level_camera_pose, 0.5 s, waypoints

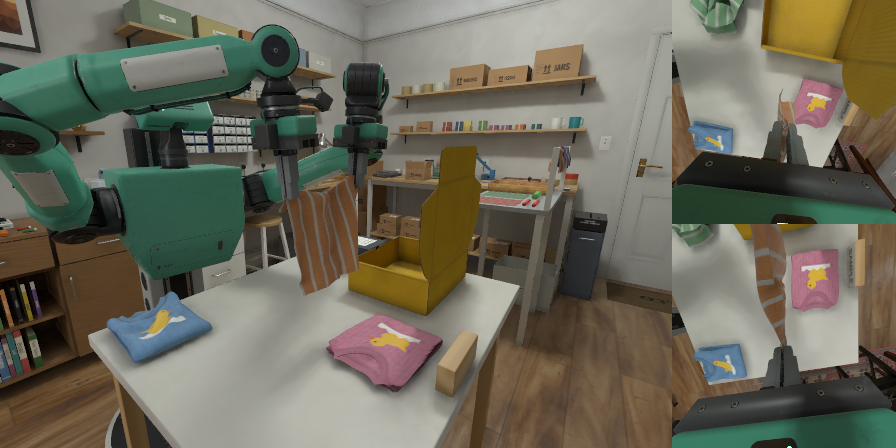R -79 80 539, 7 100 7, 79 -1 -62, 2. L 45 82 694, -7 99 -8, 78 1 -62, 8. Base. Camera 401, 0 25 97, 100 0 0
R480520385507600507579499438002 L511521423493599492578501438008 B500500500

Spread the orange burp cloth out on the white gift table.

R480520384507599507579499438001 L511521423493599493578501438005
